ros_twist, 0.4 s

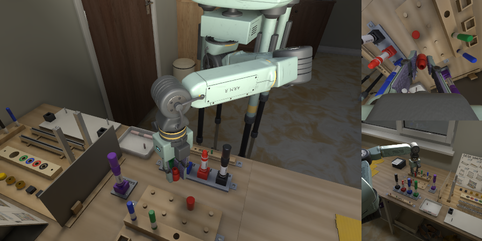R 726 123 876, 1 0 -100, 95 -33 0, 23. Base. Camera 1020 357 1355, -64 -46 -62, -57 82 -2

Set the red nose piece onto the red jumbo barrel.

twist: {linear: {x: -0.053, y: 0.021, z: 0.062}, angular: {x: -0.01, y: 0.00, z: 2.15}}
gripper: {position: 0.000}
cmd_vel: {linear: {x: 0.000, y: 0.000}, angular: {z: 0.000}}
